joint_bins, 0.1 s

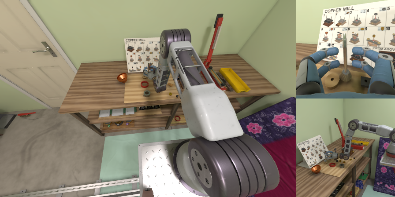R joints -4 74 98 -11 -82 91, 945 104 99, 96 26 0, 26 -96 0, 29, tips 19 -23 131, 18 23 131, -18 23 131, -18 -23 131. Torso joints 550. Base. Head -6 54. Camera 195 183 672, 58 -6 -81, -10 -99 0

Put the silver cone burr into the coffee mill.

128 128 128 128 129 128 61 128 128 128 128 128 128 128 128 128 128 128 128 128 128 128 128 128 128
